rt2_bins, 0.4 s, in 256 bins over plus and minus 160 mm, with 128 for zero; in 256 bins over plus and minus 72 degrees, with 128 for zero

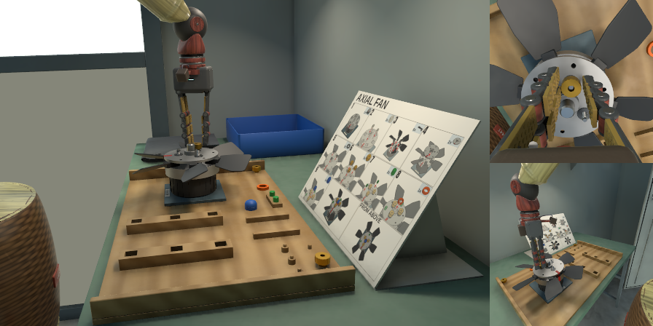R 549 159 152, 0 0 -100, 92 -38 0, 29. Base. Camera 416 -908 387, 23 93 -28, 97 -24 -3

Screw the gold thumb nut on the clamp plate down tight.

0 128 129 127 128 128 128 232 128 128 128
